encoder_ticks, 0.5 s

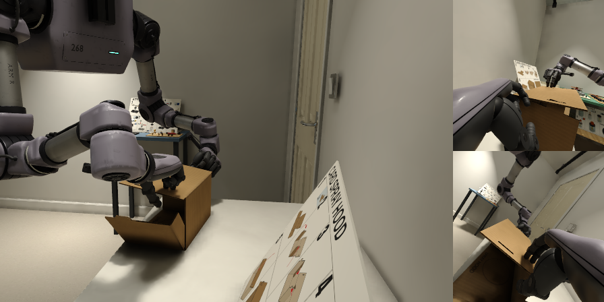R joints 6 6 108 76 -105 -70, 379 -95 141, -8 47 -88, -12 87 47, 40, tips 15 19 125, 23 74 125, 5 74 125, -11 40 66, -27 38 60. L joints -27 31 116 104 -52 -35, 293 155 112, -12 -82 -55, -86 37 -36, 17, tips 15 -25 109, 23 -71 110, 5 -44 74, -11 -40 66, -27 -37 59. Torso joints 696. Base. Camera 825 -655 385, -45 87 -20, 89 46 3
2111,2121,3277,2916,851,1255,40,15,19,125,23,74,125,5,74,125,-11,40,66,-27,38,60,1743,2401,3365,3235,1462,1652,17,15,-25,109,23,-71,110,5,-44,74,-11,-40,66,-27,-37,59,696,0,0,2048

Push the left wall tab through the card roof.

2110,2119,3278,2911,850,1253,40,15,18,124,23,73,126,5,74,125,-11,40,67,-27,38,60,1767,2456,3445,3185,1418,1575,44,15,-6,122,25,-88,123,5,-44,74,-11,-40,66,-27,-37,59,696,0,0,2048
